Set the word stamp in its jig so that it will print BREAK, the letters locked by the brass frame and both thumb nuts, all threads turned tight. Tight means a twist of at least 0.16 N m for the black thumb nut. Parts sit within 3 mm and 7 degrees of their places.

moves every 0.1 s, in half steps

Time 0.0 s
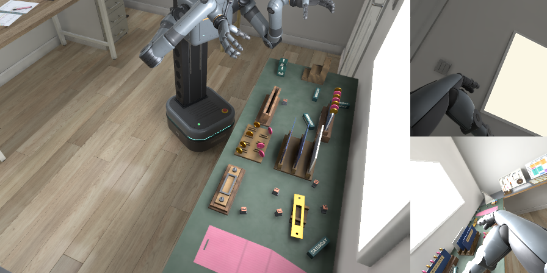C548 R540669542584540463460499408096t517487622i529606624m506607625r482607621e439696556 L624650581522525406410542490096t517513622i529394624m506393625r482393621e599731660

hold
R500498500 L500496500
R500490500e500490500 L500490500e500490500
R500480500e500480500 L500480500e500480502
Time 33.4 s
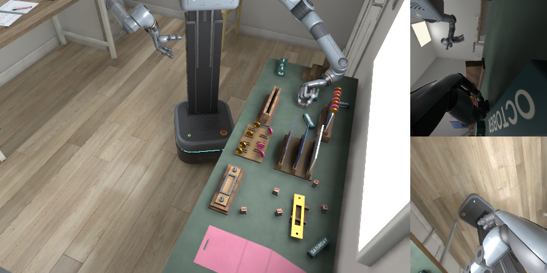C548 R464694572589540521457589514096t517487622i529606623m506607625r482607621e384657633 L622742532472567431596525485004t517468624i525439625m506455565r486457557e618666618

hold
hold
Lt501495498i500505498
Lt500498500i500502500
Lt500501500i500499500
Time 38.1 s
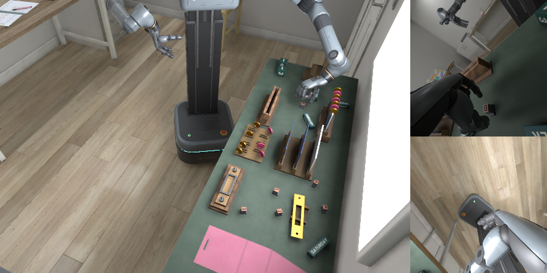C548 R464694572589540521457589514096t517487622i529606623m506607625r482607621e384657633 L621736531493597478600508502025t517483623i526425625m506456575r487460566e624655613

L500502498515500494500
hold
L500500500502500500500
hold
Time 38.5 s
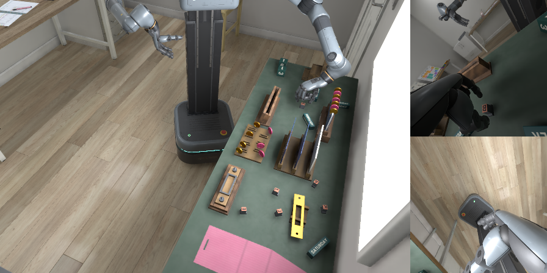C548 R464694572589540521457589514096t517487622i529606623m506607625r482607621e384657633 L621737531495599485600505503025t517483623i526425625m506456575r487460566e623655610

hold
L500508500502502500500t500497500i500502500
L500516500t500495500i500504500
L498520500
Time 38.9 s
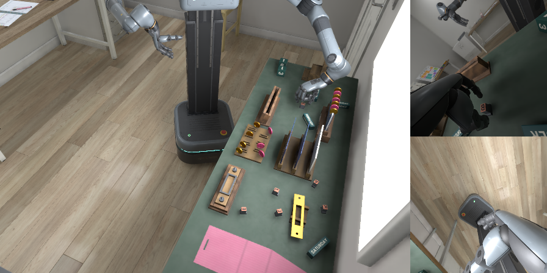C548 R464694572589540521457589514096t517487622i529606623m506607625r482607621e384657633 L621738531495599486600505502022t517480623i526427625m506456575r487460566e622656609

L498518500t500496500i500504500
L500510500t500497500i500504500
L500504500t500497500
Lt500497500i500503500
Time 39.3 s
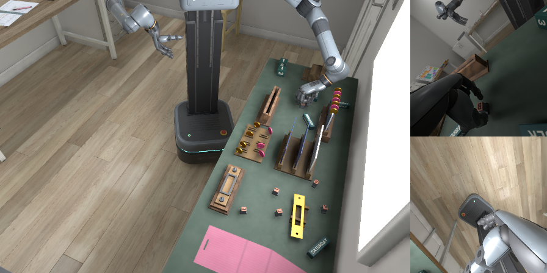C548 R464694572589540521457589514096t517487622i529606623m506607625r482607621e384657633 L621741531495599486600505502015t517476623i525432625m506456575r487460566e621657608

Lt500496500i500503500
Lt500496500i500503500
Lt500496500i500503500
Lt500496500i500503500
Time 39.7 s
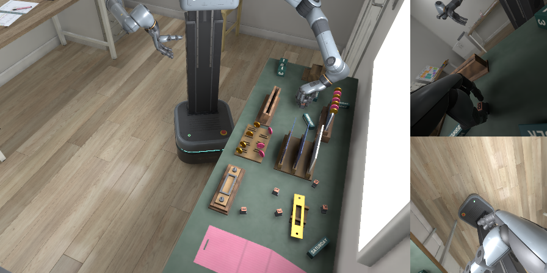C548 R464694572589540521457589514096t517487622i529606623m506607625r482607621e384657633 L621741531495599486600505502009t517472623i525435625m506456575r487460566e621658608

Lt500496500i500504500
Lt500496500
Lt500496500i500504500
L500494500t500497499i500503499
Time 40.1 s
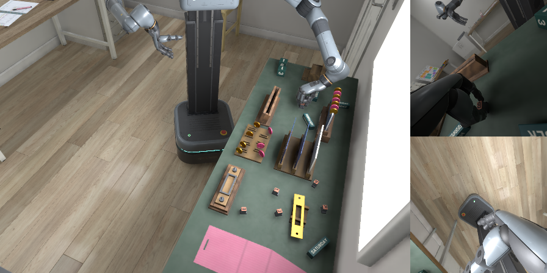C548 R464694572589540521457589514096t517487622i529606623m506607625r482607621e384657633 L621741531495599486600505502005t517468624i525438625m506456575r487460566e621657608

L500482500t501492497i500509497m500500497r500500498
L497468495500492500500t502486495i499514494r500500497e515478513
L489454480498474498500i499513495m500500497r500500497
L482444465491454496500t502486496i499513495m500500497r500500497
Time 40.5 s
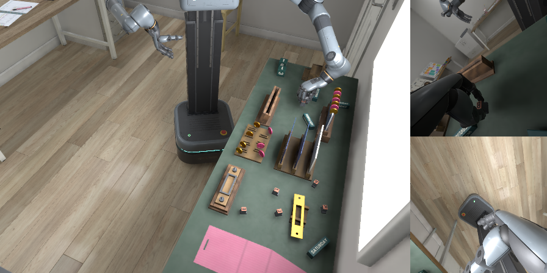C548 R464694572589540521457589515096t517487622i529606623m506607625r482607621e384658633 L620735529497599485599504511002t516467623i525440624m506456572r487460564e624653612

L476440456482440494500m500500497r500500497
L473440453479436497500m500500497r500500497
L472442451482438504500m500500497r500500497
L475448452488442511500e511458514
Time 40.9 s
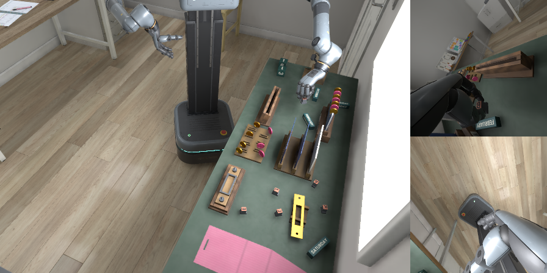C548 R464694572589540521457589514096t517487622i529606623m506607625r482607621e384657633 L615722518509596474584506554002t516467623i525440624m506456568r487460560e629644622

L478458460491450514500t504486496m500500497r500499497e509462502
L484466467492460512500
L485470473494466510500i499513495m500500497
L486470475494468512500m500499498r500499499
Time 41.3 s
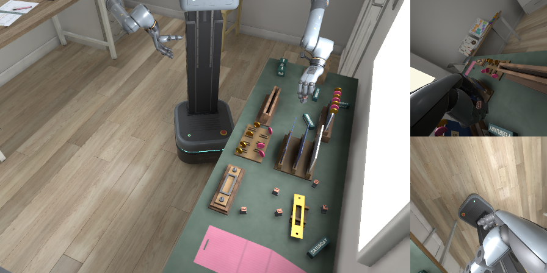C548 R464694572589540521457589515096t517487622i529606623m506607625r482607621e384658633 L611714510510595472561516577002t516467623i525440624m506456565r487459557e630637622

L484472473494466512500
L482468467497460513500
L480460457500448518500
L479454452503440522500
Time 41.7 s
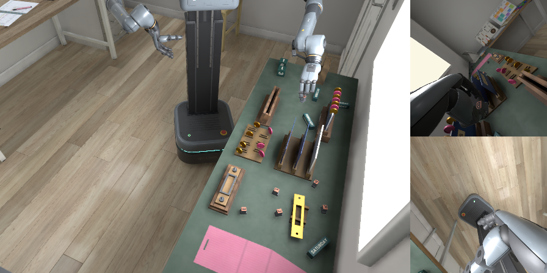C548 R464694572589540521457589514096t517487622i529606623m506607625r482607621e384658633 L606706502508596473532523592003t516467623i525440624m506455564r487458557e627650623

L479458452509440521500
L479470455510446516500
L484486467506462509500
L490498482501478504500
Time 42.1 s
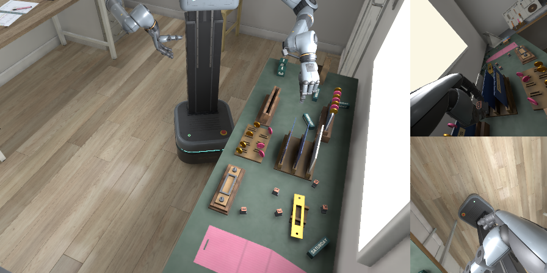C548 R464694572589540521457589515096t517487622i529606623m506607625r482607621e384658633 L602700493506598481492520598003t516467623i525440624m506455564r487458557e620663614

L496502493500490500500
L500500500500496500500
hold
L498500500
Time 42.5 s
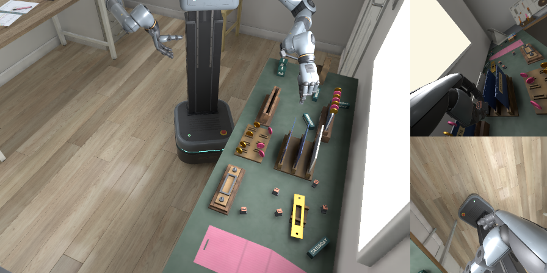C548 R464694572589540521457589514096t517487622i529606623m506607625r482607621e384658633 L602700492506598481487520597003t516467623i525440624m506455564r487458557e618665612

B502500499
B509500494
B520500486
B532499475
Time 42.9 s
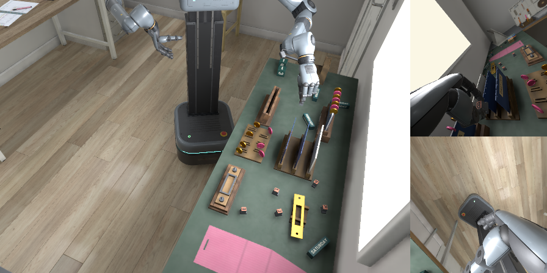C548 R464693570590540520457589515096t517487622i529606623m506607625r482607621e385658630 L600699488506598480488521597003t516467623i525440624m506455564r487458557e618665607

L498506490 B543498466
B552498461
L496504493 B558498459
B561497456
